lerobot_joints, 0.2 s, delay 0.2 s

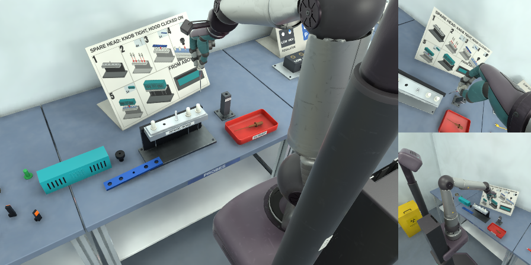R joints -36 7 -44 108 17 31 -18, 527 -19 1147, 0 0 -100, 100 -1 0, 3, tips 15 38 124, 25 54 126, 6 56 125, -10 43 56, -22 41 51. Torso joints 727. Base. Camera -160 380 1657, 61 -35 -71, -49 -87 1
{"j1.pos": -35.8, "j2.pos": 7.1, "j3.pos": -44.3, "j4.pos": 108.0, "j5.pos": 16.8, "j6.pos": 30.7, "j7.pos": -17.8, "grip.pos": 3, "thumb_x.pos": 15.2, "thumb_y.pos": 37.8, "thumb_z.pos": 124.1, "index_x.pos": 24.5, "index_y.pos": 54.3, "index_z.pos": 125.5, "middle_x.pos": 6.2, "middle_y.pos": 56.4, "middle_z.pos": 125.1, "ring_x.pos": -10.0, "ring_y.pos": 43.2, "ring_z.pos": 55.6, "little_x.pos": -21.8, "little_y.pos": 41.2, "little_z.pos": 50.8, "t1.pos": 727.5, "forward.pos": 0.0, "left.pos": 0.0, "turn_left.pos": 0.0}

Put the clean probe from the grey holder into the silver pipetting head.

{"j1.pos": -46.3, "j2.pos": 2.5, "j3.pos": -38.4, "j4.pos": 111.1, "j5.pos": 4.9, "j6.pos": 30.0, "j7.pos": -5.2, "grip.pos": 0, "thumb_x.pos": 16.8, "thumb_y.pos": 48.1, "thumb_z.pos": 120.9, "index_x.pos": 22.8, "index_y.pos": 48.4, "index_z.pos": 123.4, "middle_x.pos": 6.1, "middle_y.pos": 51.0, "middle_z.pos": 122.4, "ring_x.pos": -10.2, "ring_y.pos": 43.5, "ring_z.pos": 55.5, "little_x.pos": -21.2, "little_y.pos": 40.8, "little_z.pos": 51.3, "t1.pos": 727.5, "forward.pos": 0.0, "left.pos": 0.0, "turn_left.pos": 0.0}
